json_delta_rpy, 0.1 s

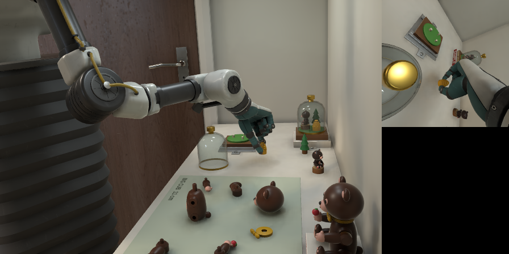R 440 -412 40, 12 -32 -94, 94 34 1, 8, tips 15 31 124, 16 62 126, 7 45 64, -10 41 57, -22 42 51. Base. Camera -344 -1028 371, 64 73 -25, 73 -67 -9

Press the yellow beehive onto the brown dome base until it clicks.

{"arm": {"position": {"x": 9.5, "y": 17.2, "z": 3.9}, "grip": 0.00}}
